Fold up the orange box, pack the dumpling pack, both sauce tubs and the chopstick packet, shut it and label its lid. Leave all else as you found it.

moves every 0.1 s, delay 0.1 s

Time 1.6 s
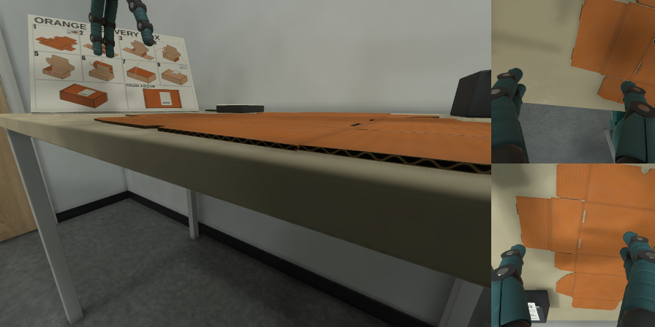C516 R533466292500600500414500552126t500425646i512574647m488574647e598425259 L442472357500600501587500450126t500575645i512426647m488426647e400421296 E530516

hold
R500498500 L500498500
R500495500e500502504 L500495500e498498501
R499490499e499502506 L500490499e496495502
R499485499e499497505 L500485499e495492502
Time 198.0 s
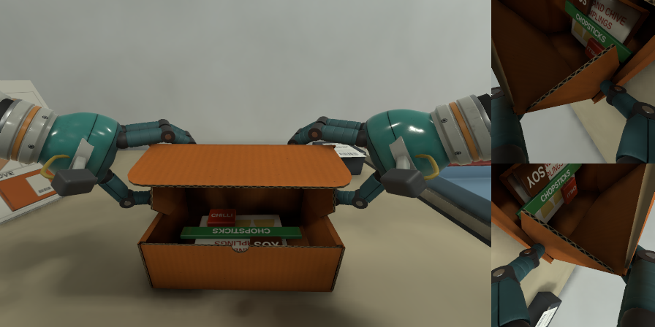C524 R526535316436554554444418516076t500453646i512546646m488546647e620519239 L474536318569554548444582488076t500546645i512453646m488454646e374477255 E500524

R510483497493506500500t500502500
R513474495487510499500t500501500
R512469494481515499500t500499500 Lt500502500
R506466492475519498500t500499500
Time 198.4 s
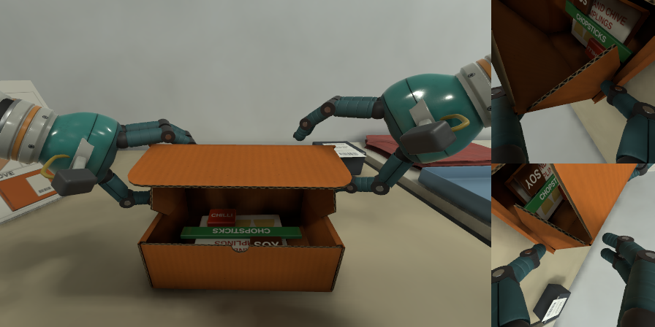C524 R530527315443562553447422534075t500454645i512546646m488546647e621515242 L474536319569554548444582489076t500546645i512454647m488454646e374478255 E500524

R501466490470523497500
R494470489468525497500
R489478489468525497500 Lt500503500
R480490488467525497500e465470545 Li500508500
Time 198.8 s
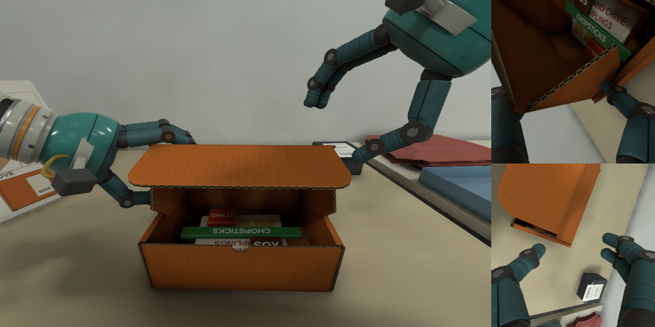C524 R530514310461584538465449578076t500453645i512546646m488546647e614504261 L474536318569554548444582489076t500546645i512454647m488454646e374478255 E500524

R473500489467525497500e469463539
R472508491472522497500e472472529 Lt500503501
R474513493478518497500e476483519
R480516496488511499500e485493510 Li500507500
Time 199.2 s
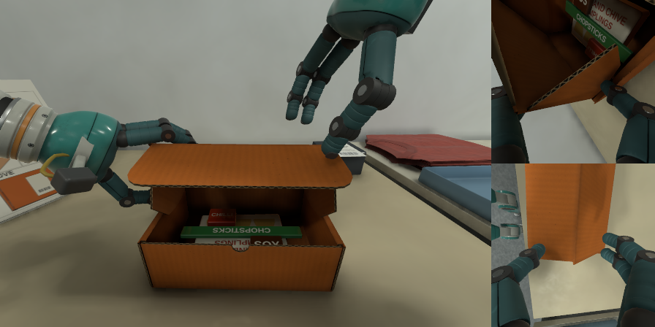C524 R520515305473596508495490599076t500453645i512546646m488546647e601490277 L474536318569554548444582488075t500546645i512454647m488454646e374477255 E500524

R487516499498505500500
R494517502504502500500 Lt500503500
R497515504507500500500 Lt500504500i500506500
R499514507506500501500
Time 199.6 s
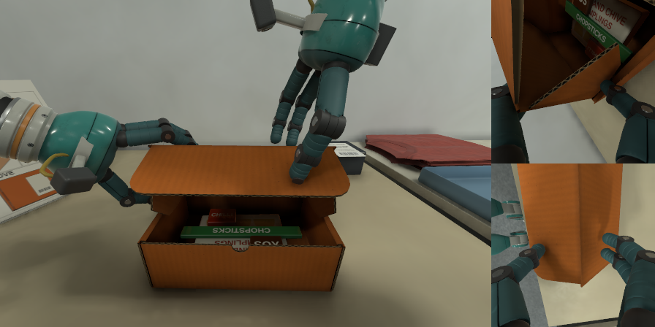C524 R515522305475597507503493600076t500453645i512546646m488546647e596490280 L474536318569554548444582488074t500546646i512456647m488454646e374477255 E500524

R500514509 Li500504500
R500513511498500500500
R500512512494500500500 Li500503500
R500511512492500500500 Lt500505499
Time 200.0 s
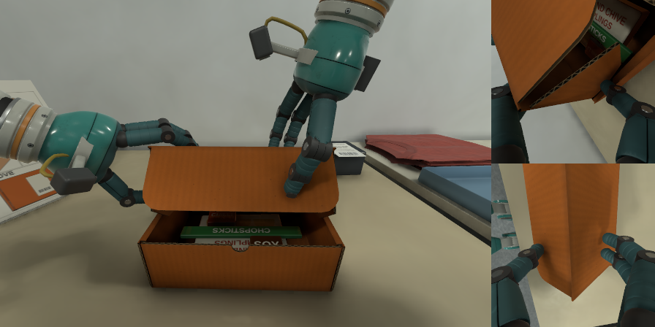C524 R515527309474596508502493600078t500451645i512546646m488546647e596493279 L474536318569554548444582489074t500546646i512456647m488454646e374477255 E500524

R500511511492500500500t500503501 Li500502500
R500511507
R500511502501500500500t500504501 Li500501499
R500511498504500500500t500505500 Li500499500
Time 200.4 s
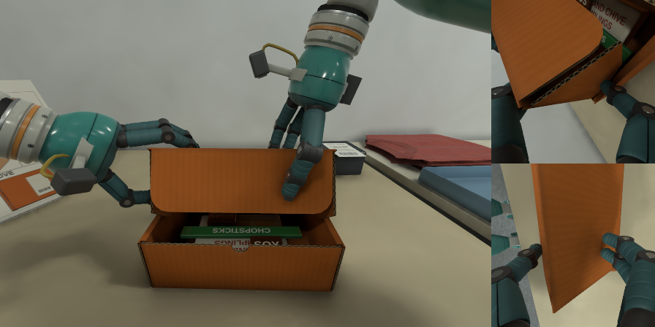C524 R515532312474597499502502600079t500450646i512546646m488546647e593495280 L474536318569554548444582489074t500546645i512457647m488454646e374477255 E500524

R500511496506500500500t500506500 Lt500506500i500497500
R500511495507501500500
R500512494507501500500
R500512494505500500500t500505500 L498503502500499501500t500506500
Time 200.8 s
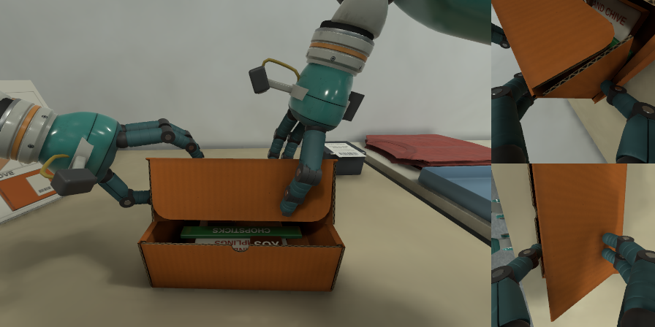C524 R515536310474596507503493600078t500452646i512546646m488548646e595497278 L474536318569554548444582489075t500546645i512455647m488454646e374477255 E500524

R500512493504500500500t500505500m500497500
R500512494t500503500i500498500m500496501 Lt500507500
R500511495500500500500t500506500i500495500m500493501
R500509497m500492501
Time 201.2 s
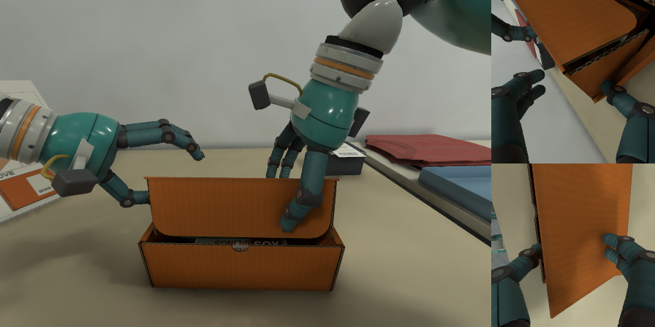C524 R515539308474596513502487599080t500452646i512547646m488551645e598500276 L474536319569554549444582489075t500546645i512455647m488454646e374478255 E500524

hold
R501505499498500500500i500496500
hold
hold
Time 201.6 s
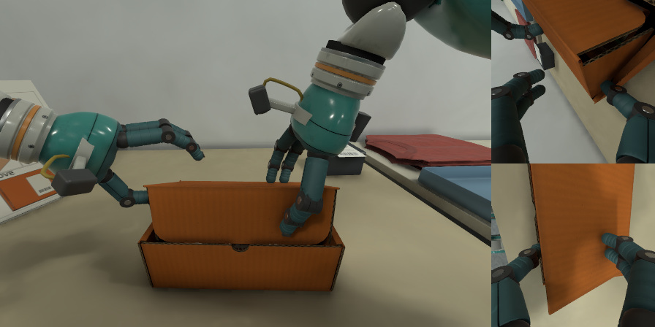C524 R515540308474596515502486599079t500452646i512545646m488551645e598500275 L474536319569554549444582489075t500546645i512455647m488454646e374478255 E500524

R499505499496500500500t500504500i500498500m500493501 L496501502
R497505498493500500500t500501500i500501500m500496501 L493499502
R495505497491500500500t500497500i500505500m500499501 L491497503t500507500
R493505496490500500500t500497500i500506500 L489495503
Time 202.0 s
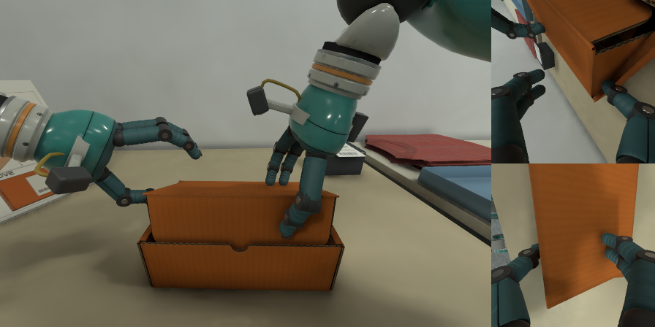C524 R514540307475596511503490599081t500451646i512545646m488552645e597500276 L473535318569554549444582489077t500548646i512455647m488454646e373477254 E500524

R493505496490500501500t500497500 L489494502
R495503496491499501500t500498500m500494502 L490493500t500497500
R496503497492499501500t500499500m500493502 L491493498t500495500
R497503497493499500500m500491502 L491493498t500494500
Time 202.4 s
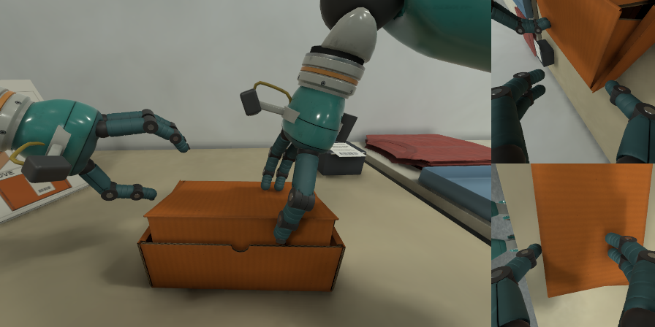C524 R513541306474597500503501600088t500448646i512550646m488556646e594501277 L468533318568554549444582489081t500552646i512455647m488454646e372472252 E500524

R499503497494499500500m500490501 L491494498
R499503497494500501500m500489501 L491494498
R500503497494500501500m500489501 L492494497
R500504497494500500500m500490501 L492494497
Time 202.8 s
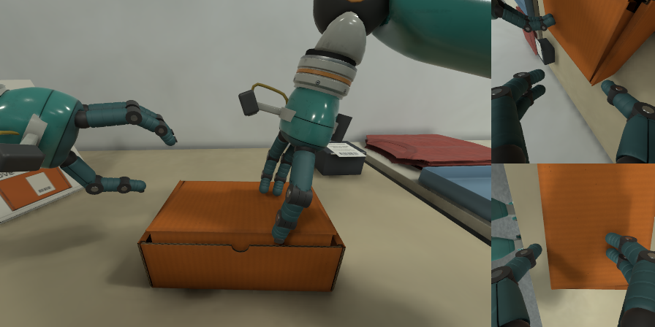C524 R512541305474596493503508600086t500448646i512550646m488553646e592501278 L464530317568554549443582489076t500547645i512455647m488454646e370466249 E500524

R500503498495500500500 L492495497
R500503498496500500500 L492496497
R500503498496499500500 L493496497
L494496497
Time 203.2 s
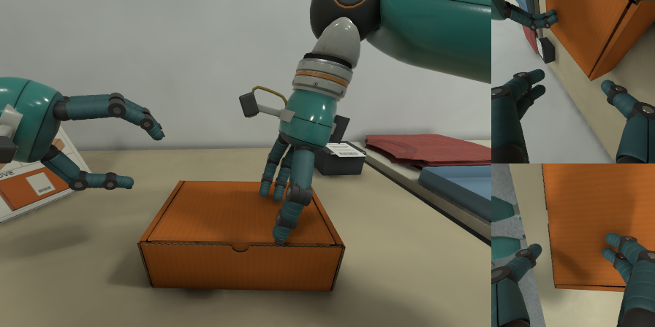C524 R512542305474596488503513599084t500448646i512550646m488548647e591501278 L461527316568554549444582489076t500547646i512455647m488454646e369461247 E500524

R500503498497500500500m500497500 L494497496
R500504498 L494497496
R500504498497500500500m500498500 L494497497
Rm500499500 L494497497
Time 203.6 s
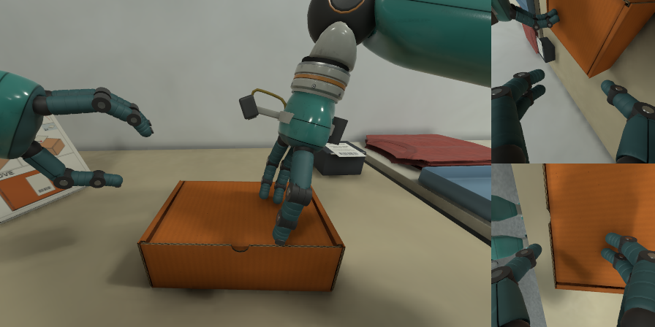C524 R512542305474595485503516599083t500448646i512550646m488547647e591502278 L458526314568554549444582489076t500547646i512455647m488454646e369457244 E500524

R500504498497500500500m500500501 L493497497
L494497497
R500505498497500500500m500501501 L494497497
Rm500501501 L494497497
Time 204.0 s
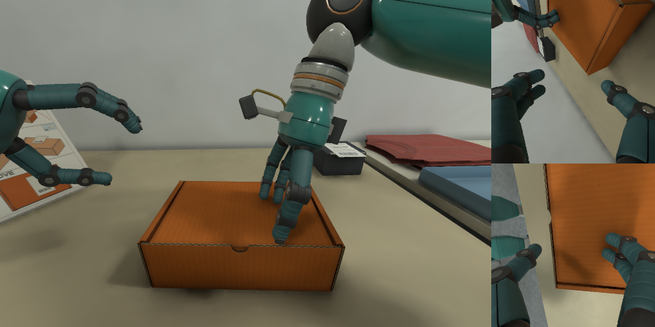C524 R512542305474595484503517598084t500448646i512550646m488548646e590501279 L455524313568554549443582489076t500547646i512455647m488454646e369452243 E500524

R500506498497500500500m500502501 L495497497
L496498498
Rm500503501
R500507498497499500500m500504501 L499500500
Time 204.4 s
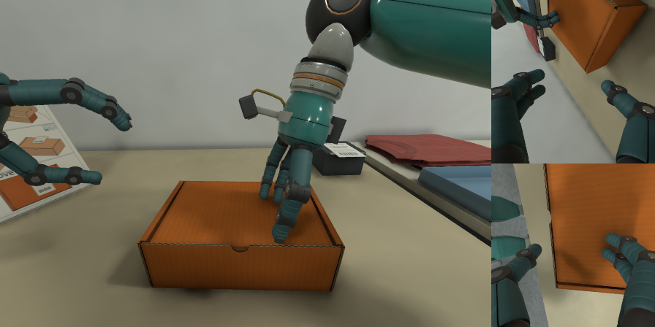C524 R512542305474595483503518598084t500448646i512550646m488548646e590501279 L453523312568554549443582489076t500547646i512455647m488454646e370448241 E500524

L500500500
Rm500505501
R500506498t500503500i500497500m500499501 Lt500503500i500496500m500497500
R500503498t500512500i500489501m500489501 L500501504499502503500t500511500i500488500m500489500
R500500498t500513500i500487500m500488500 L498502508498503507500t500518500i500481500m500480500
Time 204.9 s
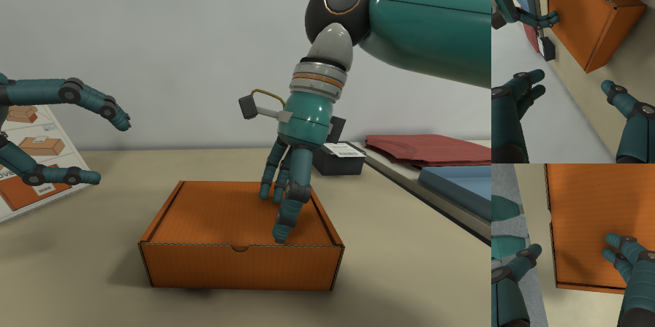C524 R512542305474595483502518598083t500448646i512550646m488548646e590501279 L453523312568554549443582489077t500547646i512454647m488454646e370448241 E500524

R500496499i500488500 L497501510498504509500t500525500i500479501m500475500e519472518
R500492499t500506500i500488500m500488500 L496501509498504509500t500524496i500476495m500473494e520475518
R501492500500500501500t500508500i500488500m500488500 L495502508498503509500t500520494i500478493m500480493e517480514
R502495501501500501500t500511500i500488500m500488500 L496503507498503508500t500513494e513487511
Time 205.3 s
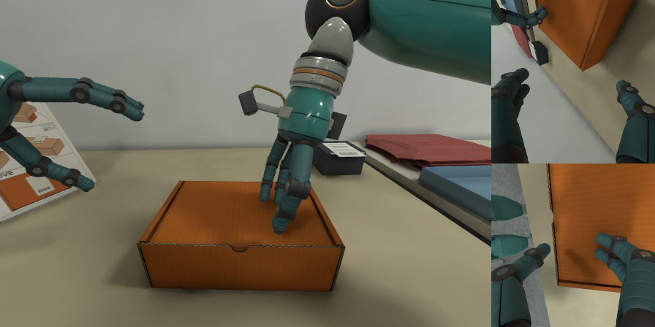C524 R512540305474595481502520598058t500461646i512536647m488536647e590501279 L452524315564563544434574490126t500573646i512431647m488428646e377437248 E500524

R503495503502500501500t500512500i500495500m500495500 L497502507498503508500e510492509
R503495503502500500500t500505500i500495500m500495500 L497502508498503508500t500503498e509494509
R503495502502500500500t500506500i500496500 L497502508498503508500t500501499e508495509
R503495502t500504499i500496499m500496499 L496502507498503507500e509494508
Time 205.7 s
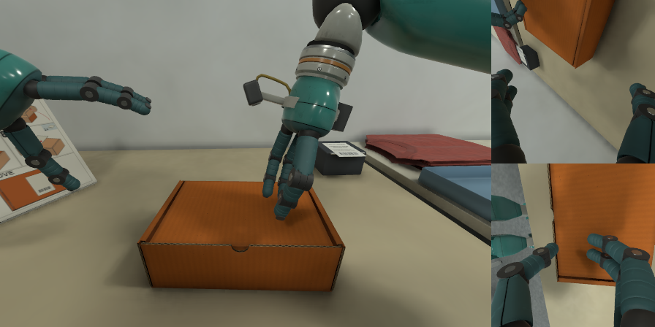C524 R513538306473595483502518598037t500472646i512527647m488526647e591499279 L450525318558571539425566492126t500585640i512416641m488416640e382432252 E500524

R503496503502500501500t500511497i500492498m500492498 L496503506498503507500e510493508
R503496503t500504499i500497499m500497499 L497503507498503508500e511494510
R504496503502500500500t500499501i500500501m500501501 L497503508498503508500e512494510
R516495512511499502500 L494504515497506515500e526487518
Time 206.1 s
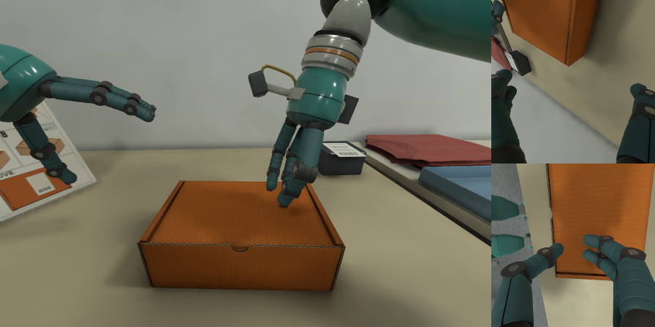C524 R514536307472595486502515599023t500480644i512520645m488520645e593498279 L448526321552578534418557494126t500585639i512416641m488416640e386430256 E500524

R532494526522498505500t500497501e517499491 L490506525494511526500e543485530
R546496536530498507500i500501500e550498467 L489507532493514533500e550493537
R552500542536497509500e558498455 L488509534493514535500e547505537
R554502544538497509500 L489507529494512530500e538514532
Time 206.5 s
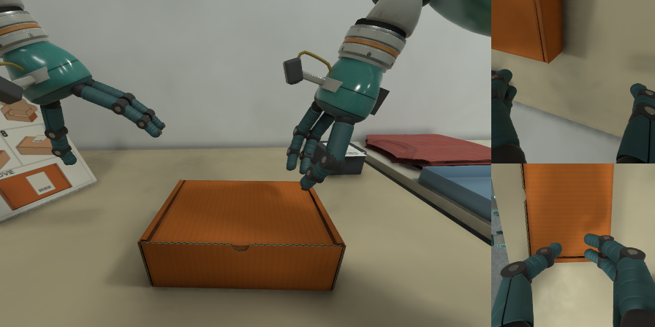C524 R526534317467594512500487599029t500476646i512522647m488523647e606498271 L444528331526594522404526504126t500585639i512416641m488416640e401426267 E500524

R553508544538497509500 L490508521494509523500e527518525
R553508546539497509500 L494504513497506514500e516512514
R552510545539497509500 Le505505505
R545509538534497508500e507525466 L500500501
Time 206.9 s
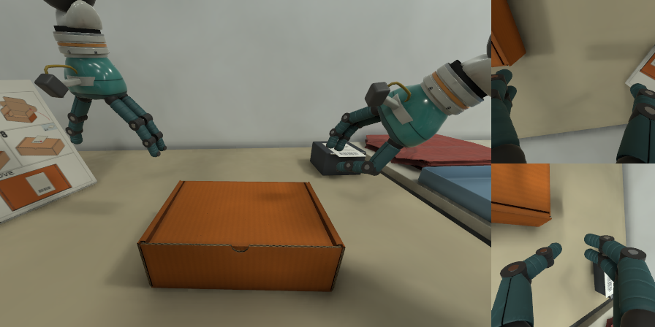C524 R549535338454568557500436577030t500476646i512523647m488523647e625502249 L439531340494599513402492517126t500585639i512416641m488416640e414432277 E500524

R533510528526498506500
R524505522519500504500
R514504512510501502500
hold
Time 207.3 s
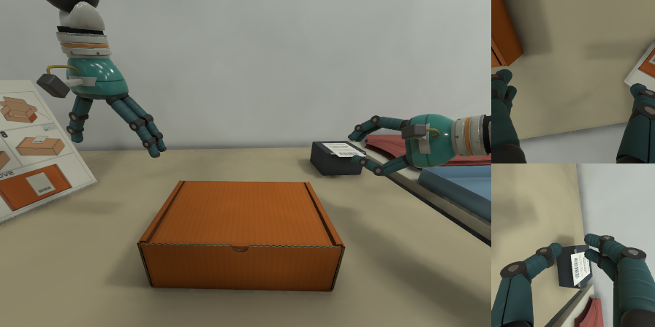C524 R564537351447536577504411545030t500476646i512523647m488523647e627508240 L439531341494599514402491517126t500585639i512416641m488416640e414432277 E500524

hold
hold
hold
hold
L500501499
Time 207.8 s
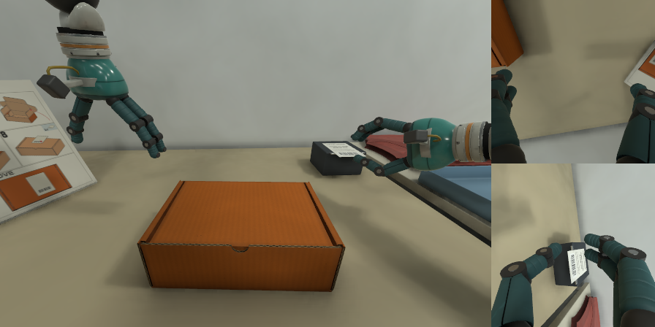C524 R565537352447533578505409542030t500476646i512523647m488523647e627508240 L439531340494599514402492517126t500585639i512416641m488416640e414432277 E500524

R499501500
hold
hold
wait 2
B498495504
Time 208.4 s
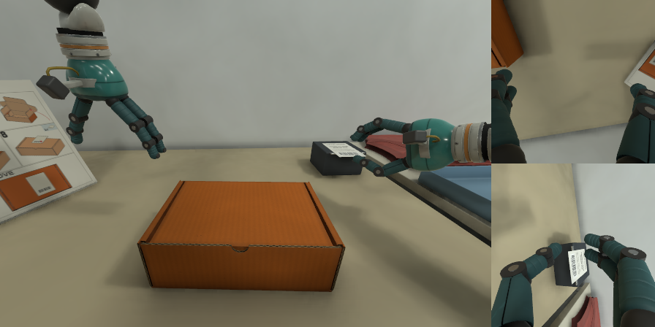C524 R565538352447533578505409542030t500476646i512523647m488523647e627508240 L439531340494599514402492517126t500585639i512416641m488416640e414432277 E500524

B494488509
B491480513
L502498499500500501500 B488474516
B487470520
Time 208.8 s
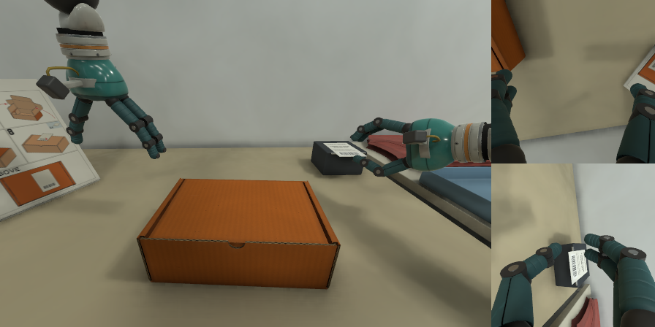C524 R565538352447533578505409542030t500476646i512523647m488523647e627508240 L439531340494599513402492517126t500585639i512416641m488416640e414432277 E500524

R501500500 B486468523
L500501500 B485466523
B485467522
B487470521
